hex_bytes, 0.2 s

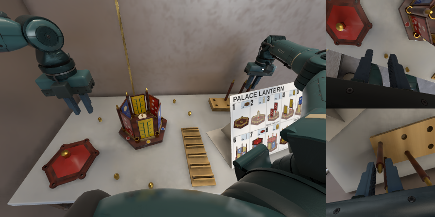R 463 363 572, 0 100 0, -100 0 9, 18. L -251 269 288, -1 100 -1, 99 1 17, 28. Base. Head -28 43. Camera 528, 0 68 74, 100 0 0

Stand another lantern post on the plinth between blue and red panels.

800800800800800800FFF800800800800800800BFD800800800800800
